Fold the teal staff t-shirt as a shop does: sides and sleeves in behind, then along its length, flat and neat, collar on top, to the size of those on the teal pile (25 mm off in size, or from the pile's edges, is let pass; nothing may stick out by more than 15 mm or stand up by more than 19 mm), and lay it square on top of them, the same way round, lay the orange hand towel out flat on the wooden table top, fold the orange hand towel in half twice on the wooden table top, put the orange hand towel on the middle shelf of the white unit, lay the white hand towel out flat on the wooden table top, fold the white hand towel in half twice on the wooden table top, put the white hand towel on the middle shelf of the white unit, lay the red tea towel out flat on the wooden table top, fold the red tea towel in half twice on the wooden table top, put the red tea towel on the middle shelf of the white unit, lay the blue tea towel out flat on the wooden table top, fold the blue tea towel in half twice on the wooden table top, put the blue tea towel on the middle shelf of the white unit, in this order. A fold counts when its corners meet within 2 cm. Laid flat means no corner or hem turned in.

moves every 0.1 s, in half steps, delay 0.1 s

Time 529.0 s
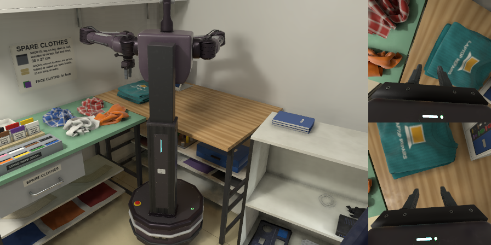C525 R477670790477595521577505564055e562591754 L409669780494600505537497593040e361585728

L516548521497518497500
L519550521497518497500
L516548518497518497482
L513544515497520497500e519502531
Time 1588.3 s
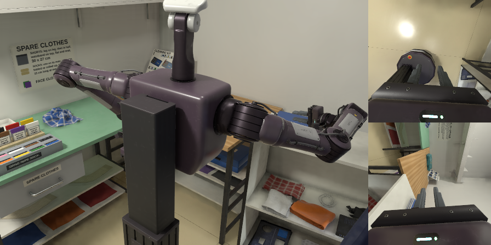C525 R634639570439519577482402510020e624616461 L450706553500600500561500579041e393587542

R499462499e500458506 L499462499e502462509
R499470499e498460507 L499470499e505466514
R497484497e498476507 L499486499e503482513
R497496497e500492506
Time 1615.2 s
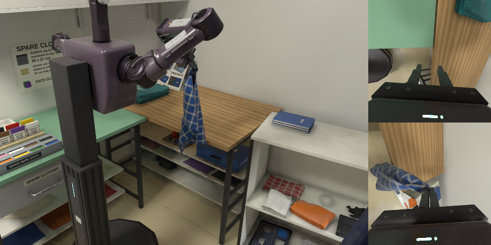C525 R522605632549567556544426551002e527539535 L432665690528591532560458568041e340586671

L512504487491502492500
L521508481484504488500
L525510477478506485500
L527510473477506483500
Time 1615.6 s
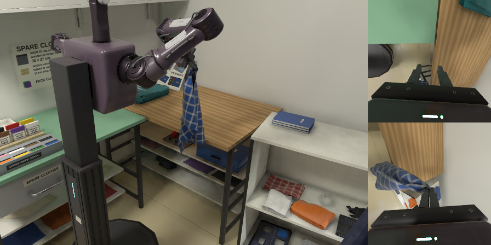C525 R522605632549567556544426551002e527539535 L436667686536591520559461571041e338586670

L527510473477506483500
L528510475477506483500
L527512473476506482503
L528512475476506482500
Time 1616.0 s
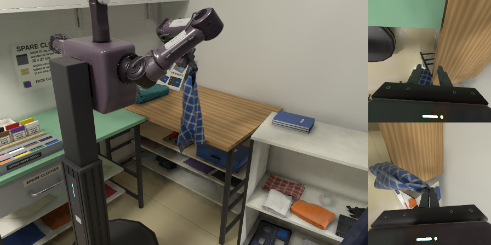C525 R522605632549567556544426551002e527539535 L442669682547588504557466575041e338587669

L527512473477506483500
L527510473477504483500
L527510473477504483500
L527512473477506483500
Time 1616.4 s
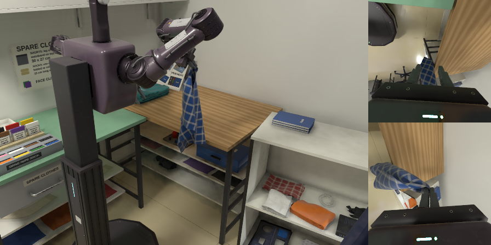C525 R522605632549567556544426551002e527539535 L449672676559579484556474578044e339589670

L528512475477506483500
L528510475477506483500
L527510473477506483500
L529512472477506483503
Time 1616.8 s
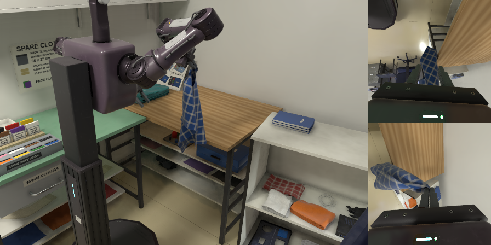C525 R522605632549567556544426551002e527539535 L454675671566568470557480580044e343592673

L527512473477506483500
L527512473477506483500e532518515
L527510473477504483500
L528510475477504483500
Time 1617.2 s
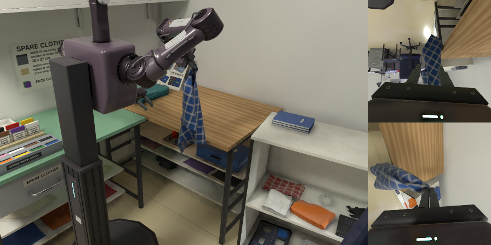C525 R522605632549567556544426551002e527539535 L461678665573551454559488580047e350596676

L527512473476506482500
L528512475476506482500
L528512475477506483500
L528510475477504483500
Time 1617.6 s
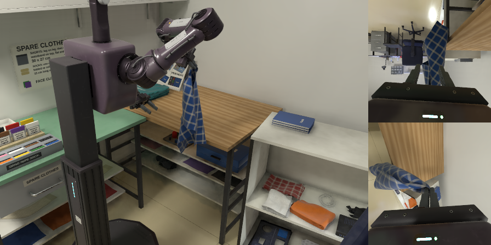C525 R522605632549567556544426551002e527539535 L467681661576533444561494579047e358605677

L527512473478504485503
L521510479481504488500
L515506484486504491500
hold
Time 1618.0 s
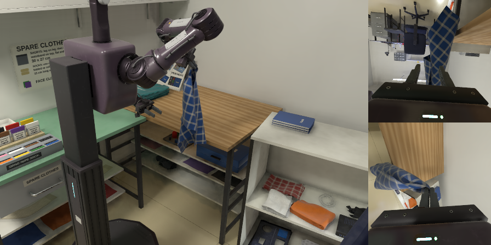C525 R522605632549567556544426551002e527539535 L472683656576515437564500577047e364615676

L502498496499500499503
hold
hold
hold
hold
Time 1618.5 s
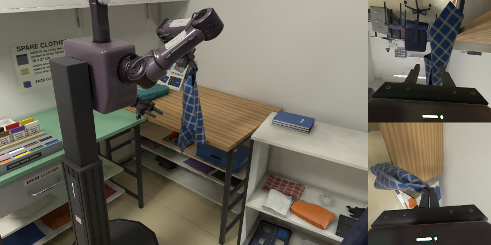C525 R522605632549567556544426551002e527539535 L473683656576514437564500577050e364615676

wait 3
R499498496496496496500
R499498496492490491500
R496498496488484487500
R495500494485480484500
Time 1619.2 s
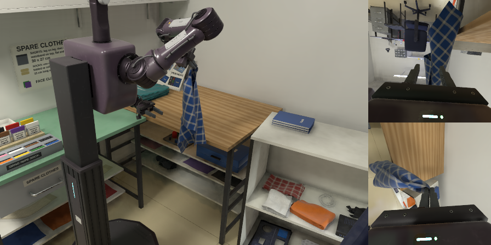C525 R522605632549567555538426556002e526538535 L473683656576514437564500577050e364615676

R496500493484476482500
R498498494484476482500
R498498494484478482500
R496498493484478479500
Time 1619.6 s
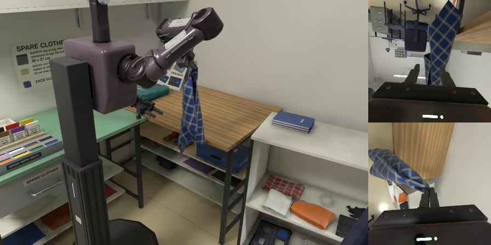C525 R521605632548567556517430570002e526538534 L473683656576514437564500577050e364615676

R496498493484476479500e494492500
R495498494483476481500e496492498
R495500494484478482500e497496500
R498500494484478482500
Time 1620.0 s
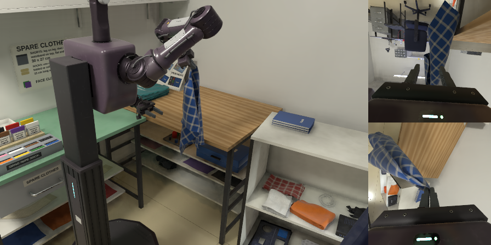C525 R520605631549567556491440580002e525536533 L473683656576514437564500577050e365615676

R498498494483478481500
R498498494483478481500
R495498494484476482500
R496498493484478482500
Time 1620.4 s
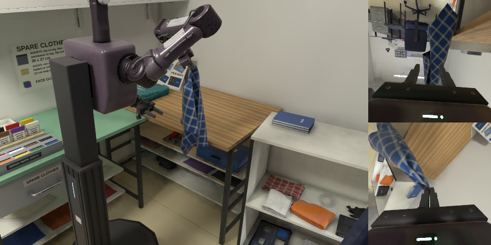C525 R520605630549568556469454583002e525536533 L473683656576514437564500577050e365615676

R498498494488482484500
R498500494492486488500
hold
R500498497499498499500
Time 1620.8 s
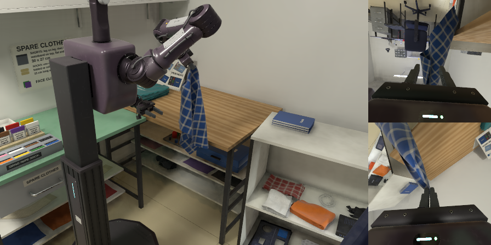C525 R519605629549567556457463582002e525536533 L473683656576514437564500577050e365615676

hold
hold
hold
hold
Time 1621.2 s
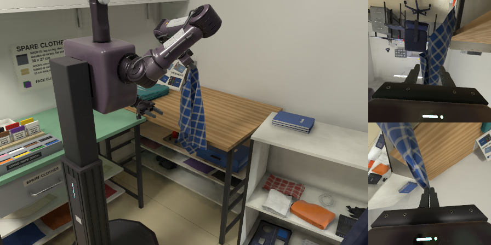C525 R520605629549567556457463582002e524536533 L473683656576514437564500577050e365615676

hold
hold
hold
hold
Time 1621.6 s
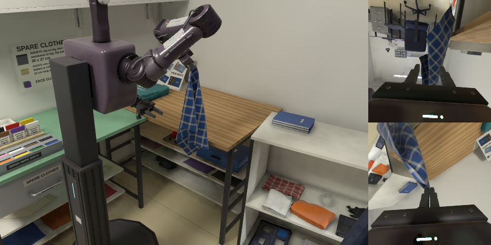C525 R520605629549567556457463582002e525536533 L473683656576514437564500577050e365615676

hold
hold
hold
hold
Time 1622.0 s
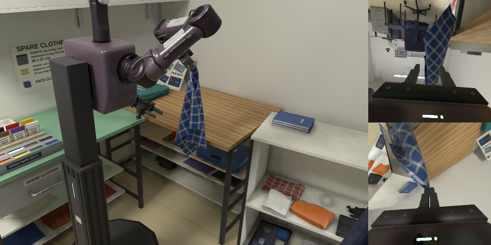C525 R520605629549567556457463582002e525536533 L473683656576514437564500577050e365615676

hold
hold
hold
hold
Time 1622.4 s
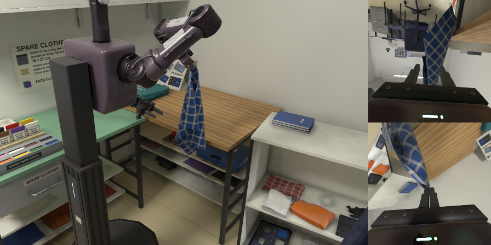C525 R520605629549567556457463582002e525536533 L473683656576514437564500577050e365615676

hold
hold
hold
hold
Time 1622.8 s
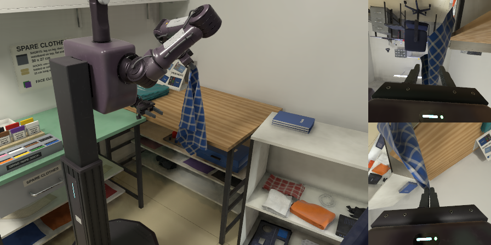C525 R520605629549567556457463582002e525536533 L473683656576514437564500577050e365615676

hold
hold
hold
hold
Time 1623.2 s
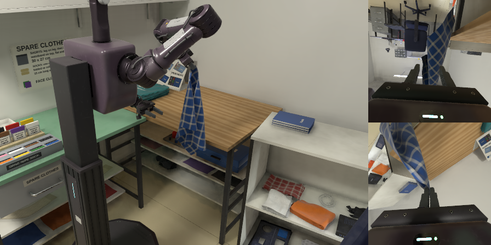C525 R520605629549567556457463582002e525536533 L473683656576514437564500577050e365615676

hold
hold
hold
hold
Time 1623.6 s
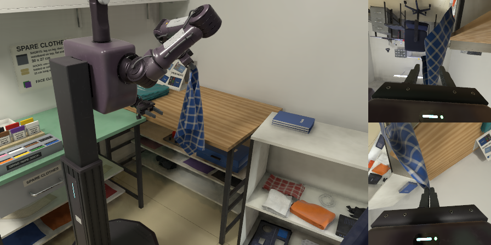C525 R520605629549567556457463582002e525536533 L473683656576514437564500577050e365615676

hold
hold
hold
hold
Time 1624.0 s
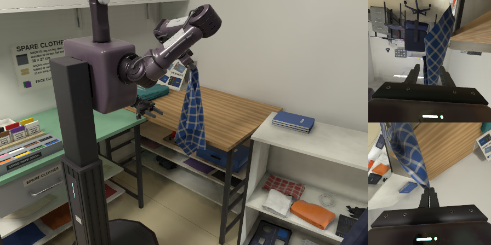C525 R520605629549567556457463582002e525536533 L473683656576514437564500577050e365615676

hold
hold
hold
hold
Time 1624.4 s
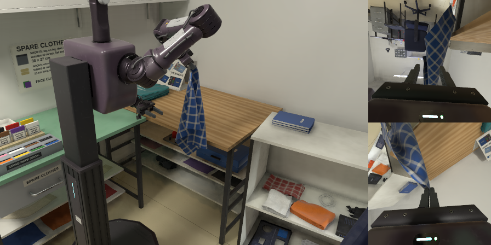C525 R520605629549567556457463582002e525536533 L473683656576514437564500577050e365615676

hold
hold
hold
hold
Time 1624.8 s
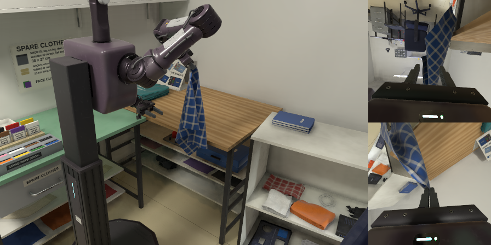C525 R520605629549567556457463582002e525536533 L473683656576514437564500577050e365615676

hold
hold
hold
hold
